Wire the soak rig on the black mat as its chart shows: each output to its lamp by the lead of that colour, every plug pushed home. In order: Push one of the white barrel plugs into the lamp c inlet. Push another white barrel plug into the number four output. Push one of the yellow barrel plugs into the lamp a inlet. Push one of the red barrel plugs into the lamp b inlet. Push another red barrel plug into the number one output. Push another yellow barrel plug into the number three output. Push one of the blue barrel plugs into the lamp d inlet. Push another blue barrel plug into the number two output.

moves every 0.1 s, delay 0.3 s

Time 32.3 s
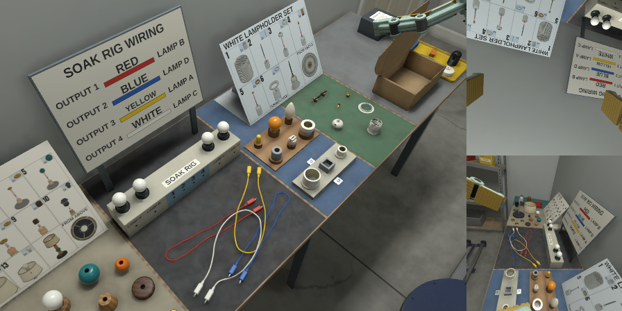C550 R588610451423544546448499414176e682468364

hold
B500505500
B500516500
B500531500
B500545499
B500552499
B500553499
B500547500
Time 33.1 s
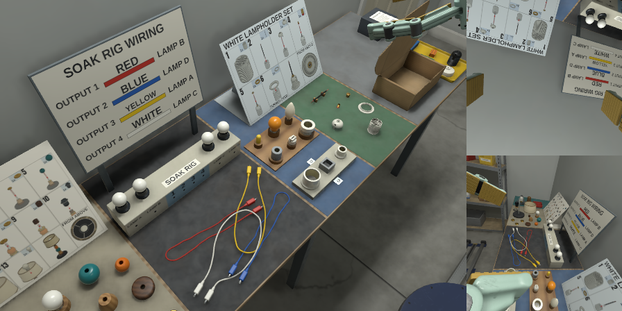C550 R578610442423544546448499414176e675469357

B500537499
B500522500
hold
hold
hold
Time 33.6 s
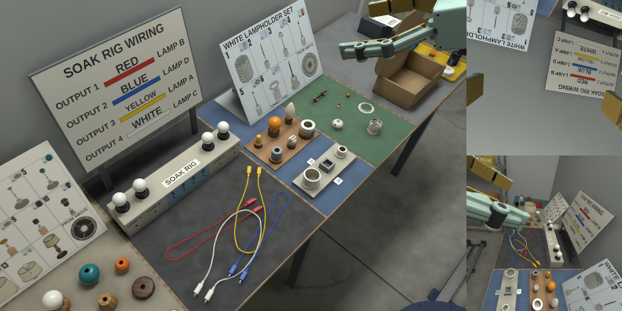C550 R564610429424544547448500415176e659468341

hold
hold
R497507494500497498460
R492515488500494495460
R487525480500490491460
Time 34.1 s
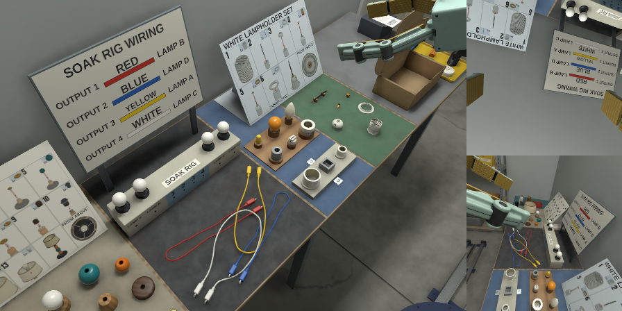C550 R565610429423544546448499415176e659468342

R485533473500486488460
R486543465500482484460
R487549461501479482460
R491552459502476480460
R496555461503475479460
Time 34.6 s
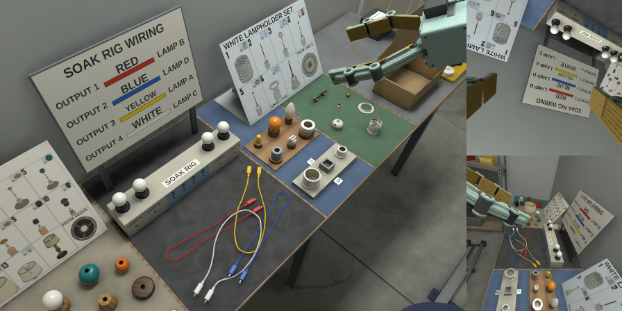C550 R558626415425559530470509405124e653470346

R502556463505473477460
R506556466507471477460
R509555473509469476460
R512552481511469477460
R511547490513469478500
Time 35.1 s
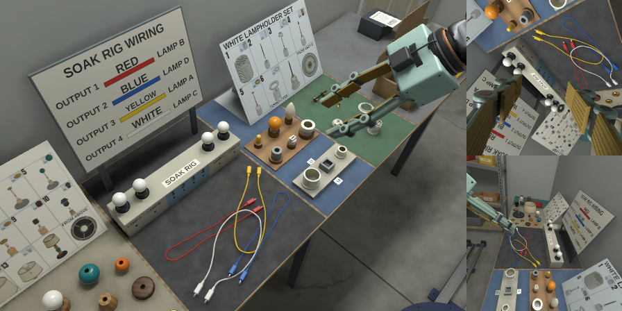C550 R558652398441580508516522404059e639476354

R509543497515469480500
R503538504516469482500
R499534508517470484500
R493525511516475487500
R490518510514479491500
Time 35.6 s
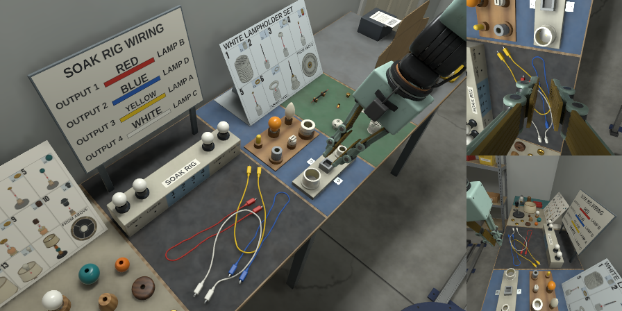C550 R562675394470595505572526436019e620485360

R488513510512482493500
R482512512513480494500
R472513513516475494500
R461513513519471495500
R449512510520468497500
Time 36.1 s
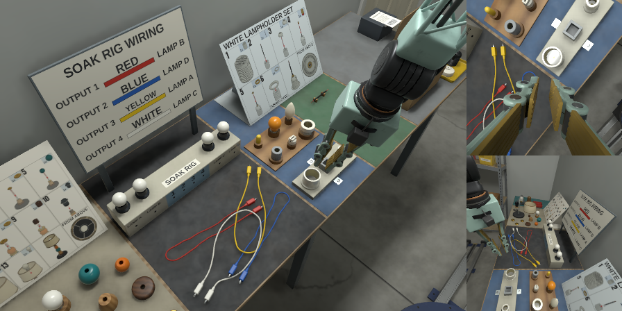C550 R557686400481596519595523477019e605493361

R440510504520467499500
R435507497519468501500
R434506489517469503500
R435505482515470504500
R437503475513472506500
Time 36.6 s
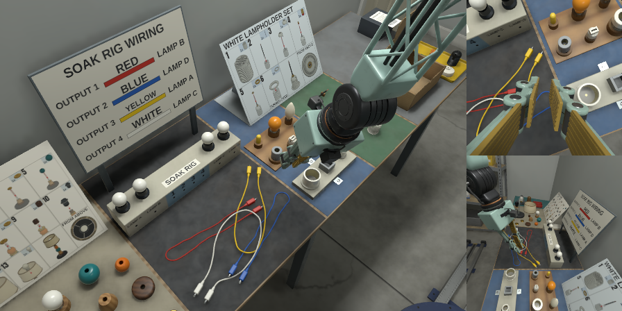C550 R531692403471589536592514537019e586504357

R440503469511474507500
R443504465509475507500
R446503461508475508500
R450503456507475508500
R453502452506476508500
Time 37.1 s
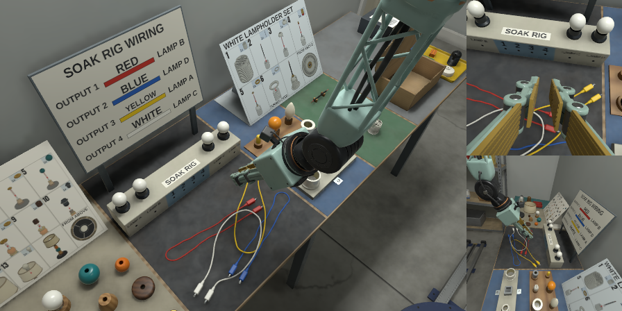C550 R496694388446577534559505581019e571514349

R458503451505478508500
R466503456503480508500
R475502462501484506500
R482501471500487505500
R488500479500491504500
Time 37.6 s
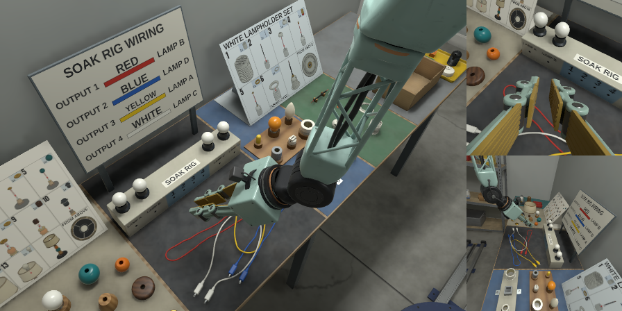C550 R476696366430568521528500596019e560523342

R494501489499494503500
R497500495
R499500499499498501500
R500500500
hold
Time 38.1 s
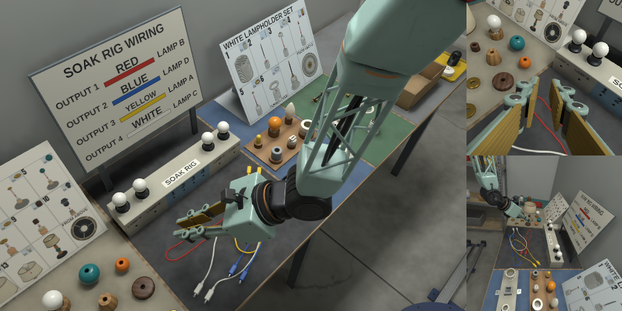C550 R470696356424564511515500599019e557526340

hold
hold
hold
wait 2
R503503499500495500500
R506506496500489500500
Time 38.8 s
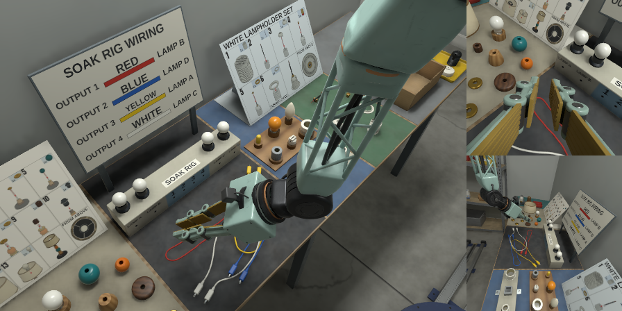C550 R470696356424564510514500599019e557526341

R509510494500481501500
R510512491500476501500
R512514491499473501500
R512514490498472501500
R513513490497472501500
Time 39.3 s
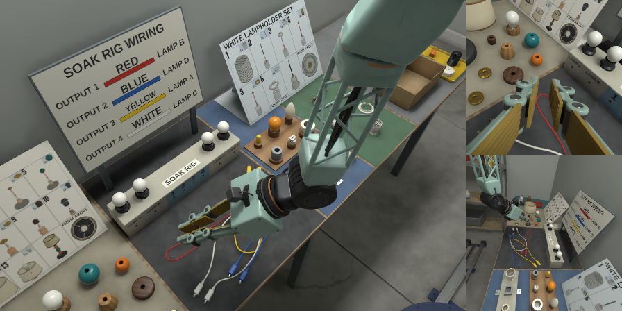C550 R473699354423564495492499600019e557529351

R513514490497472501500
R513514490498472501500
R512515490498471501500
R510517489498471501500
R509520489498471500500
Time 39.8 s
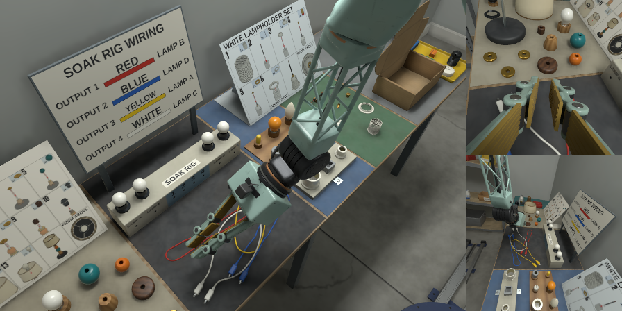C550 R479707348435562457444499583019e559538370

R505521489498475500500
R501520491498482500500
R498516493499490500500
R498511496499495500500
R499504498500498500500
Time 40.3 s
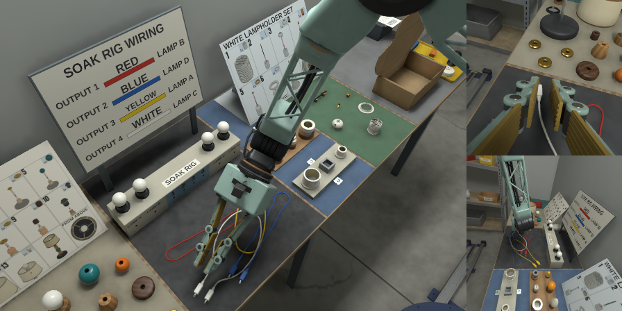C550 R482717342457561433416500554019e554553379

hold
hold
R500500500
hold
R497504495
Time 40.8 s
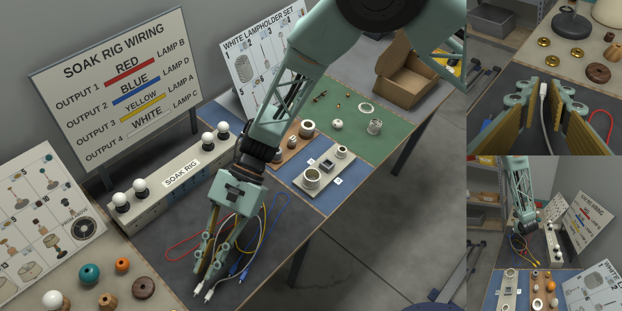C550 R481718342460561432414500551019e552557379

R493510489
R492514486
R493513488
R496512492
R498512496
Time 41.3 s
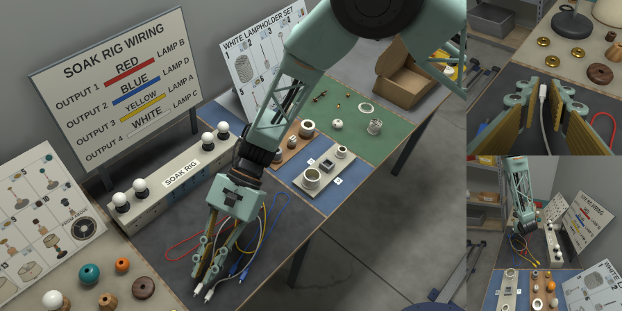C550 R479722338460561431414500551019e550560377

R500509499
R500506500
R500503500
hold
hold
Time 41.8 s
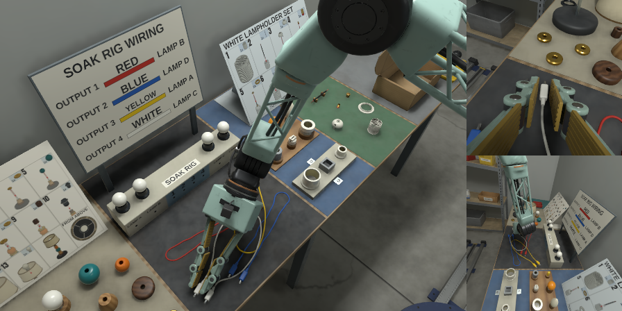C550 R478727336460561431414500551019e547564376

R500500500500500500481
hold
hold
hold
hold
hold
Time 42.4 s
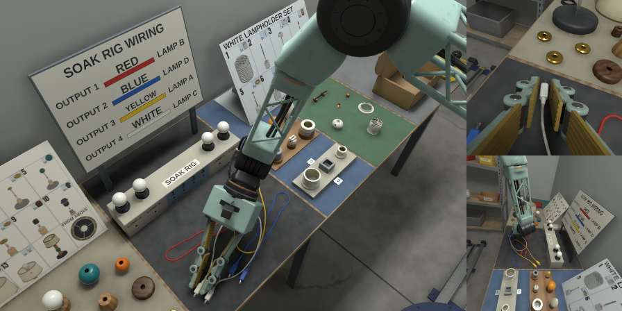C550 R478727336459561432414500551012e547565376

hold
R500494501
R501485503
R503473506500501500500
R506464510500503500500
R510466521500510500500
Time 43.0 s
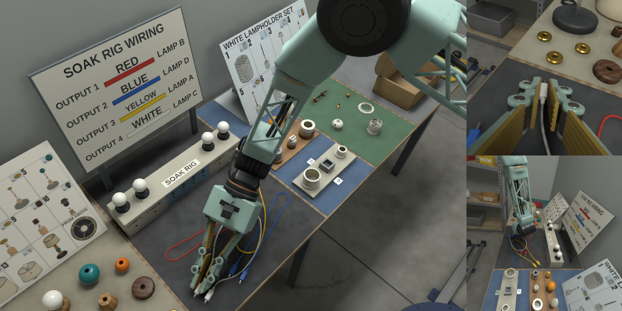C550 R478726336459560432414500551011e548562376

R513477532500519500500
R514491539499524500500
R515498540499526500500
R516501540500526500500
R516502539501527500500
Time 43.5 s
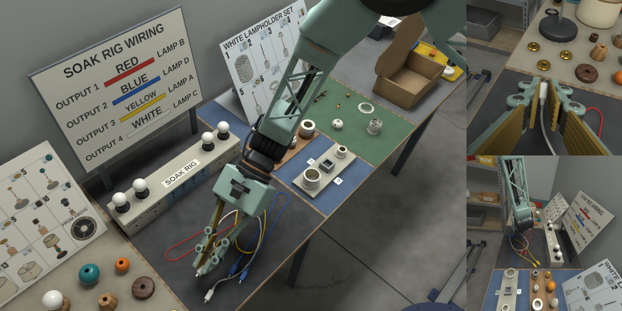C550 R483712347446561441426500567012e559547380

R515503539501527499500
R514503540501527499500
R514502540501527499500
R514502539501528500500
R514502539501528500500
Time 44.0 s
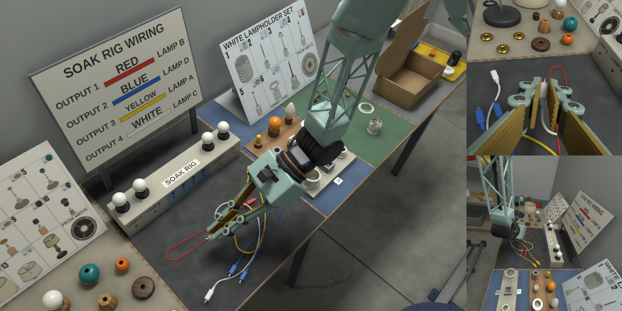C550 R491712369424560474468501595012e564544385

R513502539502529499500
R512502539502529499500
R512501539502529499500
R512502540502529499500
R512502539502529499500
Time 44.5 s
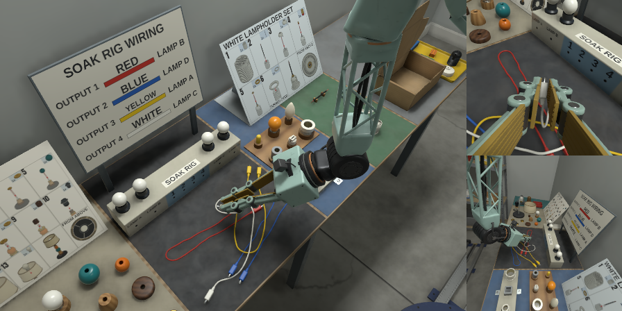C550 R498713388421560507510502599012e563544383

R507506538503530499500
R501511537503530499500
R495514529502525499500
R491514518502518498500
R490511509502511499500
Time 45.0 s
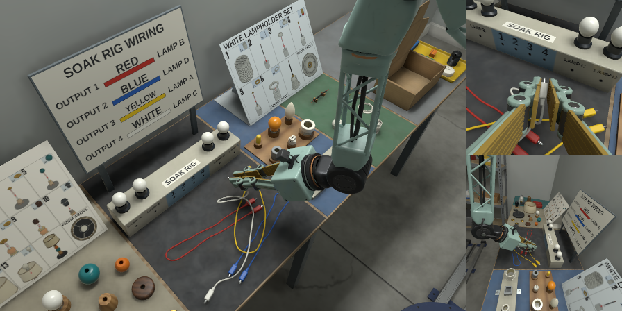C550 R504715409432561542554502584012e556546374

R492508503501507499500
R495504501
hold
hold
hold
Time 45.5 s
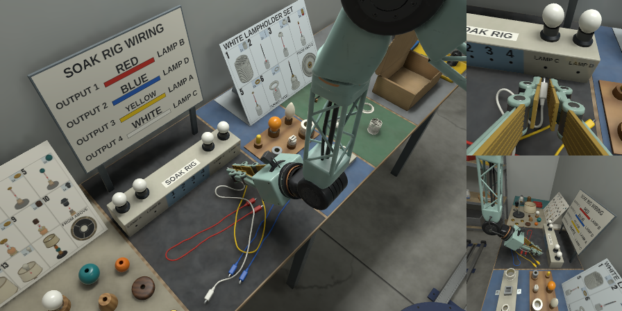C550 R501721416445561558572500569012e549551367

hold
R498500502498500498500
R496499503495500495500
R496498504491500491500
R496497505487500488500
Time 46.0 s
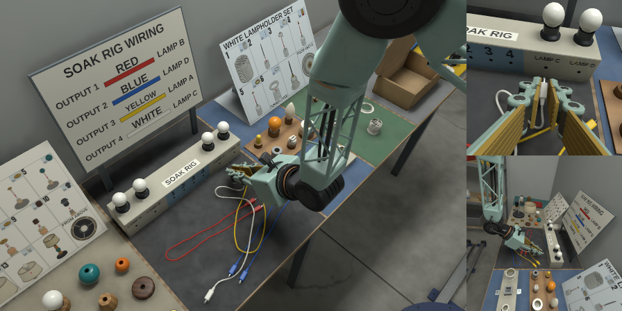C550 R500721417446562557572500569012e549551367

R495496506485500487500
R494495507485500487500
R493496508487499489500
R492497508489499491500
R493499507
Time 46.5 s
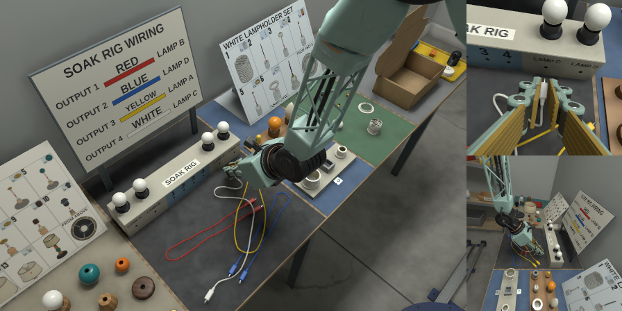C550 R498720419459580544573499568011e559538368

R494499506497500498500
R494500506
R494501506
R494500506501500501500
R494500506
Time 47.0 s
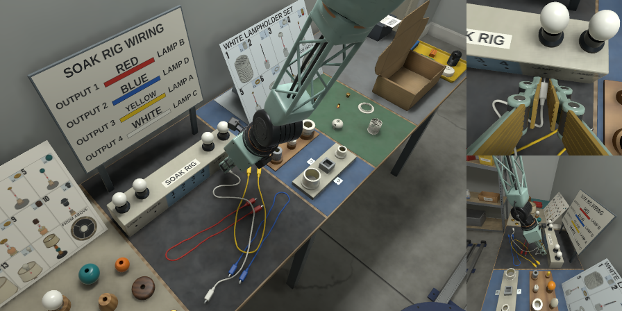C550 R494719423467588535572500569011e562536372

R493500507
R493500507
R493500506
hold
hold
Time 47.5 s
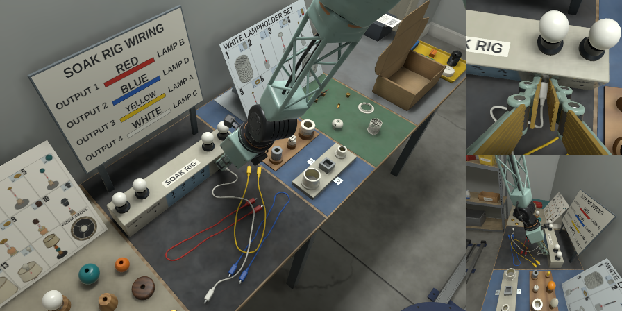C550 R492719425467588535572500569011e562537373

R496500503
R498500501
R499500500
hold
hold
R499500501500500501514
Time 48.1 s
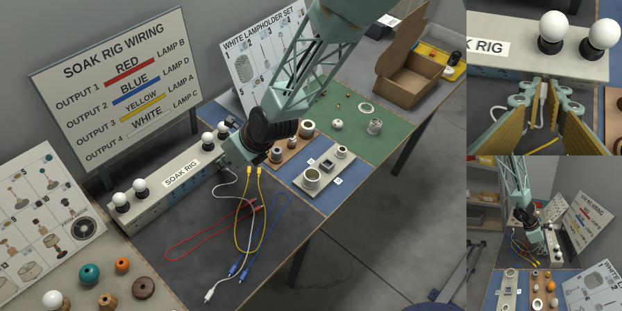C550 R492719425466587536572500569011e561537372

R499500501500500500507
hold
hold
R499500501501500501500
R501502500505500504500
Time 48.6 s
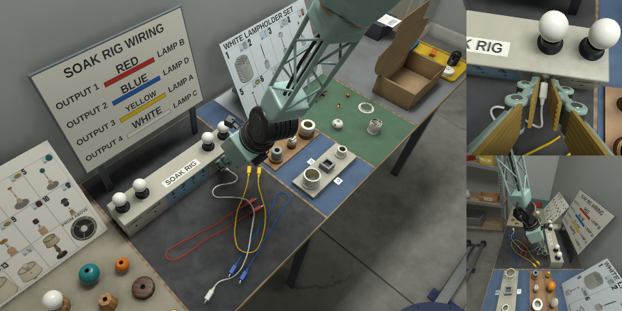C550 R492719425466587535572500569018e562537372

R502503499509500508500
R502504497511500511500
R502505496512500511500
R502504496512500511500
R502505497512500511500
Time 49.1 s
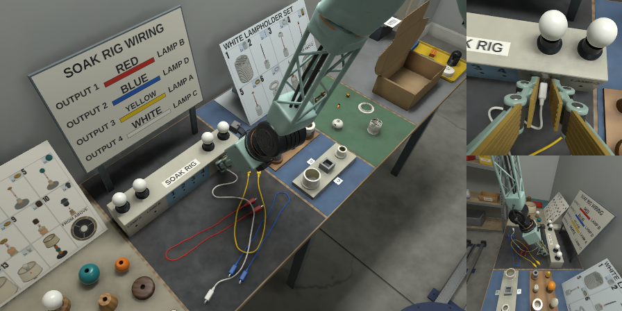C550 R493720424457578545572500569019e559540371

R502504498510500510500
R501503498508500507500
hold
hold
hold
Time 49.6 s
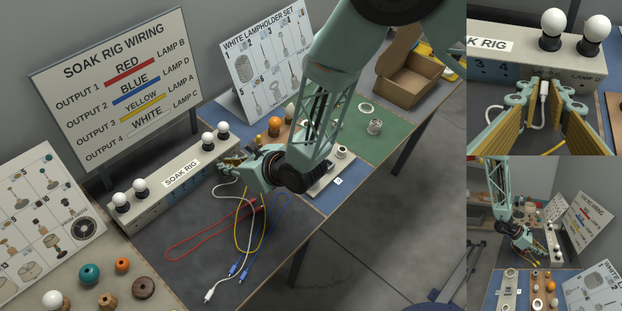C550 R494722423446563556572500569019e551551370

hold
R500500500500500500481
hold
R500500500
hold
hold
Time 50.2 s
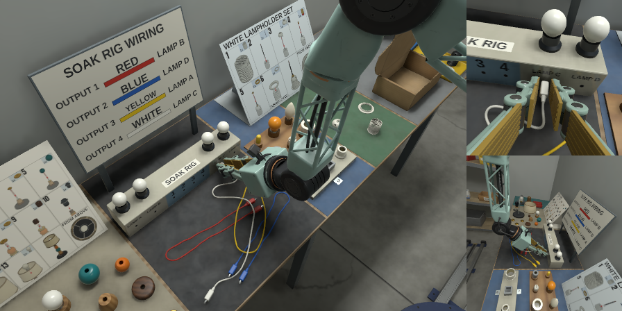C550 R494722423446562557572500569019e550552370

hold
hold
R499500502
R497500504
R495500506
R493500507
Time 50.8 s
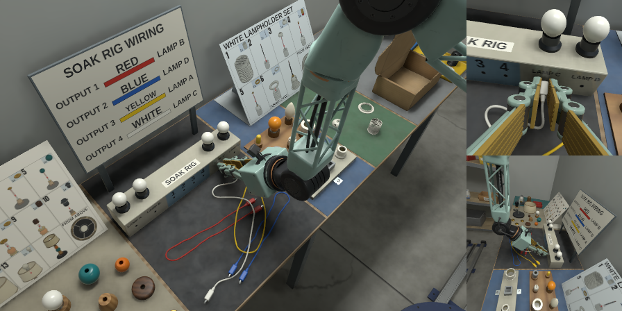C550 R494722423446562557572500569011e550552370

R493500507
R495500505
hold
hold
R498500502
R501500499
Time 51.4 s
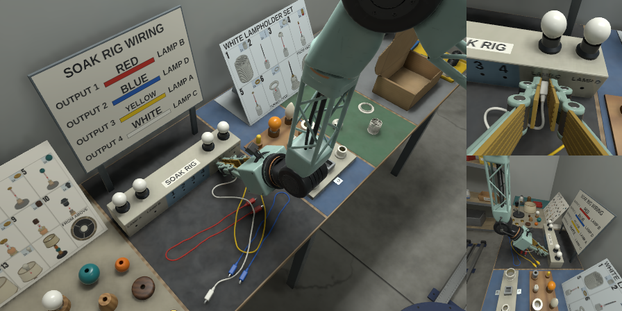C550 R493722424446563556572500569011e551552370

hold
R501500499
R501500499500501500500
hold
hold
R501499499499500499514
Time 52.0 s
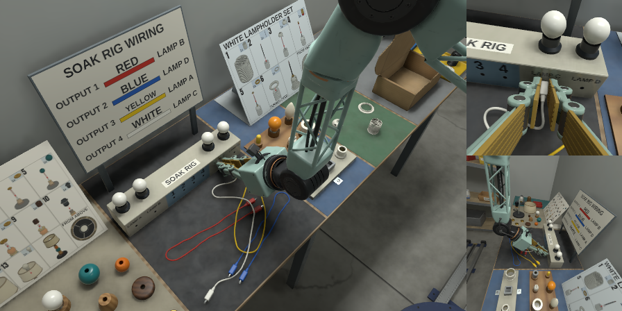C550 R493722424445562557572500569011e550552370

R501499499499500499507
hold
hold
hold
hold
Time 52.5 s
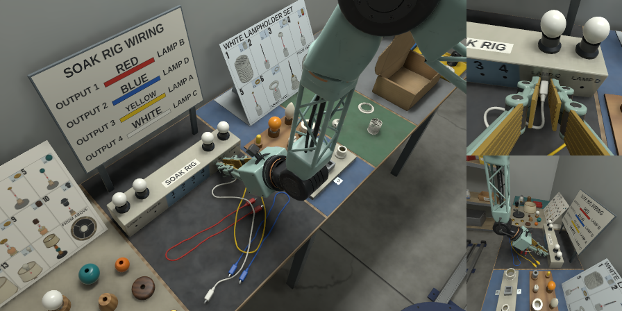C550 R493722423446562557572500569026e550552370

R501499500
R504494496
R507487491500499500500
R510480480500495500500
R511477471500490500500
R507483461500482500500
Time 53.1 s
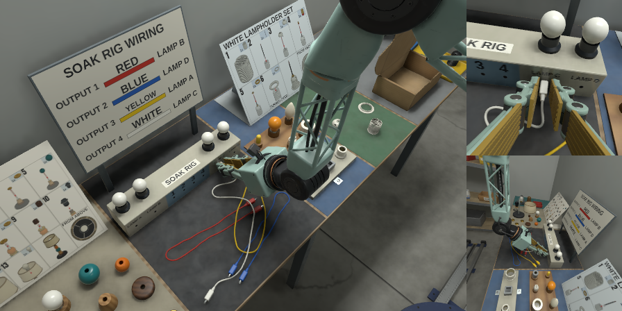C550 R494720422446562557572500569019e551549369

R500492455500476500500
R496499453500472501500
R495500452499470501500
R495501453498469501500
R494501453498469501500
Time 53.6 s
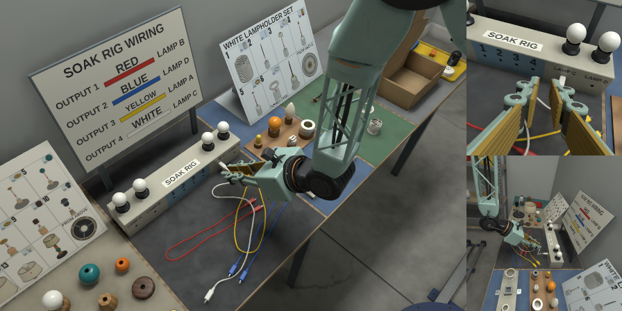C550 R497712404433561542552499586019e556542369

R495501453498469501500
R495501452497468500500
R495500453497468500500
R494500453497468500500
R494500453497469500500
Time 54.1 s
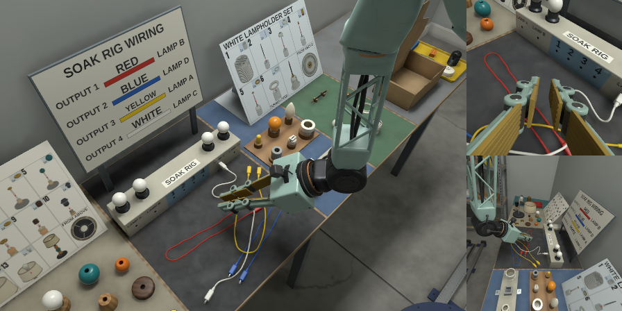C550 R495712380421561505505497600019e560542377

R494500454497469500500
R495500454498469500500
R494502455498469500500
R493505457498469500500
R493509462498470500500
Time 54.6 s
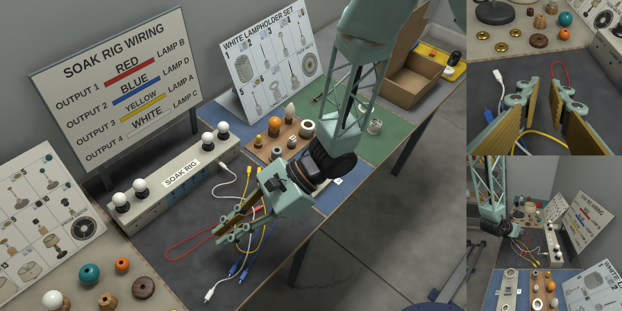C550 R492712356429562465455499589019e561542378

R493513473499475500500
R494516485499482500500
R496514494499489500500
R498509497499494500500
hold
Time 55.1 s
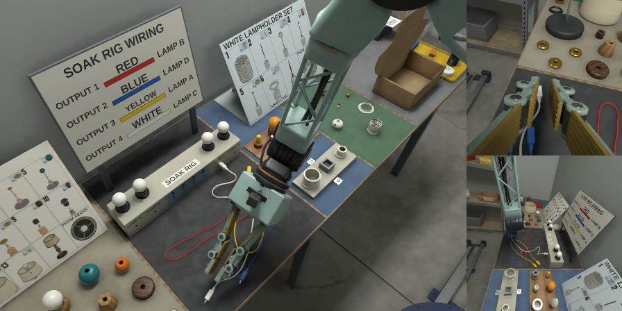C550 R489715337453562437419500559019e554550376

R499501500500499501500
hold
hold
R496508494
R493516489500501500500
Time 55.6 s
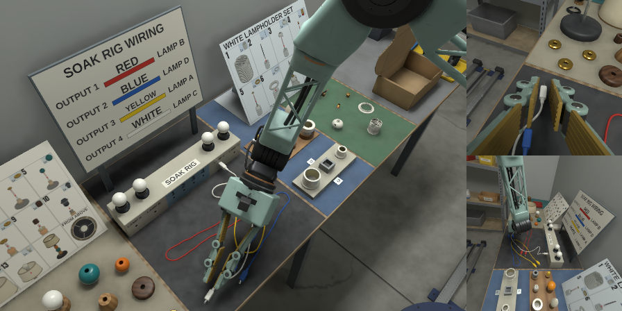C550 R488719336459561432414500552019e553554377

R493520489
R497516495
R499511500
R499508500
hold
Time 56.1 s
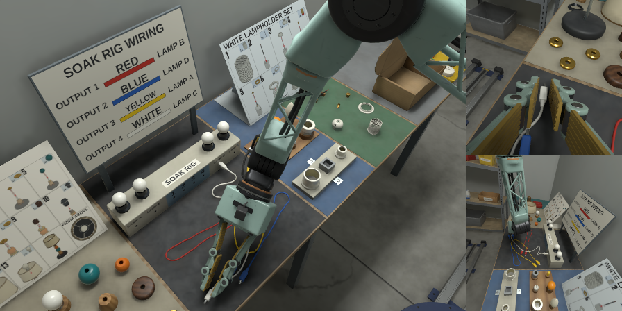C550 R485725332459561432415500552019e548560375

hold
hold
R500500501500500500481
hold
hold
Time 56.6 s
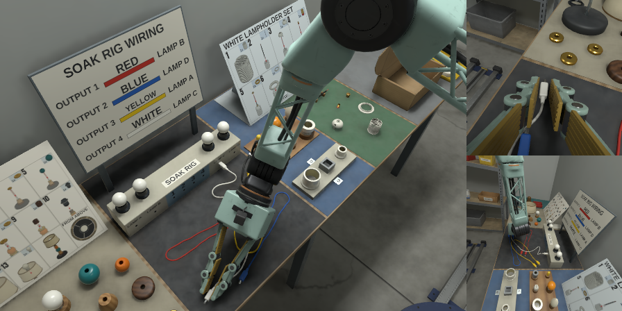C550 R485727332458561432415500552019e548562375

hold
R500500500
hold
R500498500
R501491501
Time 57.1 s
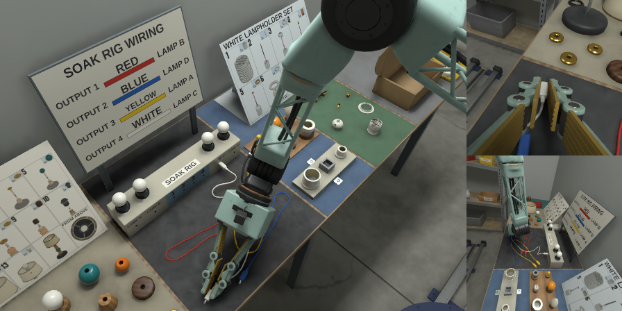C550 R485727332458561432415500552012e548562376

R502480504
R503468510500504499500
R505462516500508499500
R506470526500516500500
R505484534500524500500
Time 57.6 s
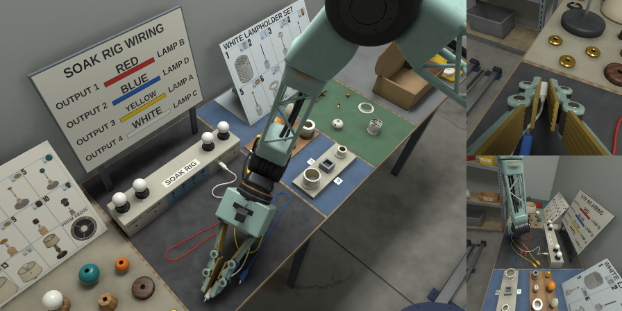C550 R486720334457561433416500554011e551555375

R505496539499528501500
R505501540500529501500
R505503539500529500500
R504503539501530499500
R504502539501530499500
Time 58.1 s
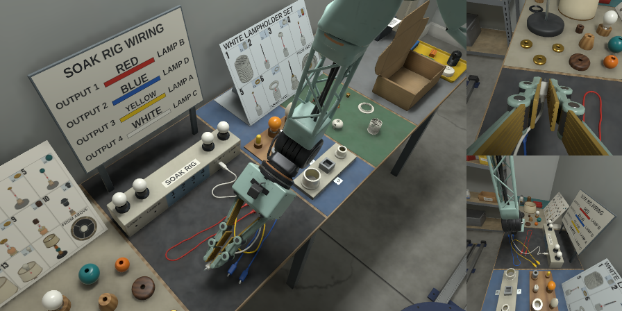C550 R488711349437560452440500580011e561544379

R504502539502530499500
R504502539502531500500
R504502539502531500500
R503503538502531500500
R503503539503532499500
